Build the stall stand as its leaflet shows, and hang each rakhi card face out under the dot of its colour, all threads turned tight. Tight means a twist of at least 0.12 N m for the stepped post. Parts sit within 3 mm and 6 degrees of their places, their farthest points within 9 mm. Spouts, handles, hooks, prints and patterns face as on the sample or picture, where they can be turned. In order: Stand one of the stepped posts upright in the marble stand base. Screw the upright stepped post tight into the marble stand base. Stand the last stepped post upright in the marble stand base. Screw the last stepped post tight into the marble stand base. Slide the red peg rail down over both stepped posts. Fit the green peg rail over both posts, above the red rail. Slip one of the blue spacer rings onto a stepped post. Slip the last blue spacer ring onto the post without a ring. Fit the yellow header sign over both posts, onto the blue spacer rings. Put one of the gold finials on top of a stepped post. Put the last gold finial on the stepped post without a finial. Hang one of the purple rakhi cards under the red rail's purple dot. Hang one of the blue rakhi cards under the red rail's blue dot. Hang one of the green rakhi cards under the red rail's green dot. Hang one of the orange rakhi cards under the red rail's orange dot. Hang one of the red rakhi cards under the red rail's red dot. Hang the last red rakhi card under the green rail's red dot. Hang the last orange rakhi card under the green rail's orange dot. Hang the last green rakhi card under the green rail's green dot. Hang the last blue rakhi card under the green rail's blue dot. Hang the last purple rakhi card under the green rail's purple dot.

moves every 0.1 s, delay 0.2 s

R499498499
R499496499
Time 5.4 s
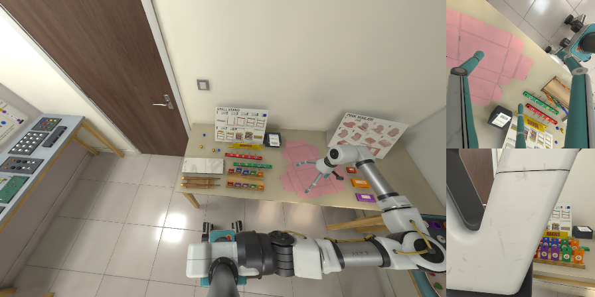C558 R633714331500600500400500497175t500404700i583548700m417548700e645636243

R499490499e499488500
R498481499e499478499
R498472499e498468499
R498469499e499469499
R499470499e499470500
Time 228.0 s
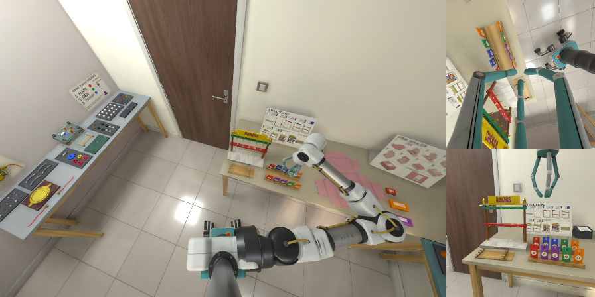C558 R602712341497600499407497463020t500484699i514508699m486508699e645654261

R502518503500524500500
R502518504500525500500
R502519504500525500500
R502519503500525500500
R502519503500525500500
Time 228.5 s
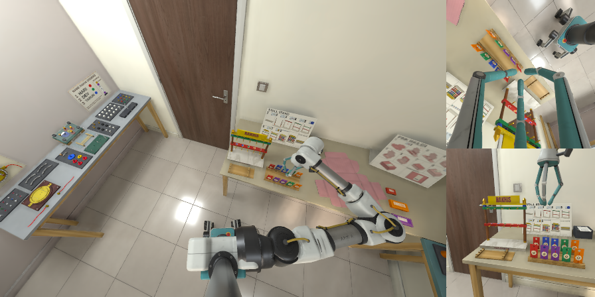C558 R604720343497600500400497498020t500484699i514508699m486508699e645655261

R502519503500525500500
R502518504501525500500
R502518503500525500500
R502518503500525500500
R501519503500525500500
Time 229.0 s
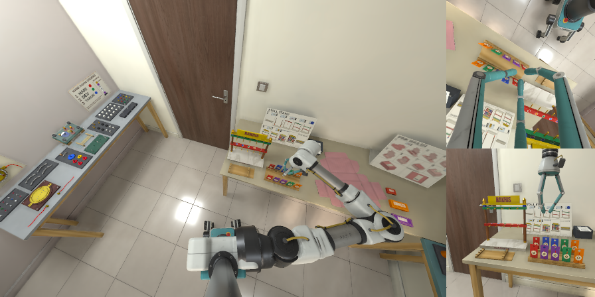C558 R605728345497600501406497533020t500484699i514508699m486508699e645656261

R501519503501524500500
R501519503501524500500
R502518503500525500500
R502518503500525500500
R501519503500525500500
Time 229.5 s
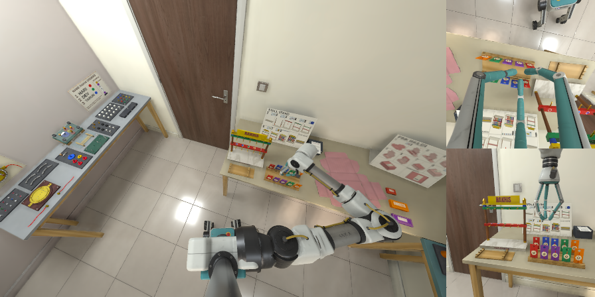C558 R606736347497600502423497564020t500484699i514508699m486508699e645657261

R501519503500525500500
R501519503501525500500
R502519503501525499500
R502519503501525500500
R502519502500524500500
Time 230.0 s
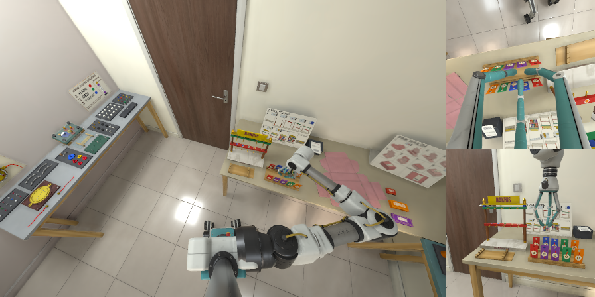C558 R607745349498600503451497587020t500484699i514508699m486508699e645659263

R501518503500524500500
R501518503500524500500e499503506
R501519503500525500500e499501506
R501518503501525500500e499501504
R501519502501525500500
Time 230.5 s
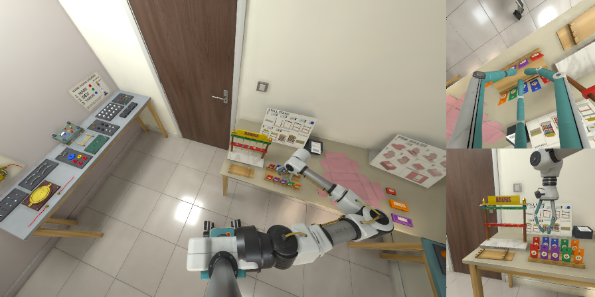C558 R608753350499600503485497599020t500484699i514508699m486508699e644661265

R501519502500524500500
R501519502500523500500
R500517502500520500500
R500516500500516499500
R500513500500511499500
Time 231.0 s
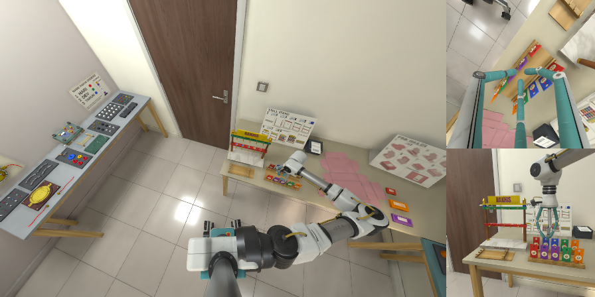C558 R609762352500600503520497598020t500484699i514508699m486508699e644663268

R499508500501506500500
R499504500501503500500
hold
R499499498
hold
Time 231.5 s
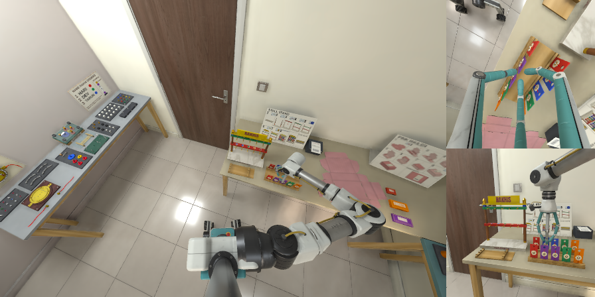C558 R610766352501600503532496595020t500484699i514508699m486508699e643664269

hold
R499506500
R500513501
R500518501
R500517501
R499512499
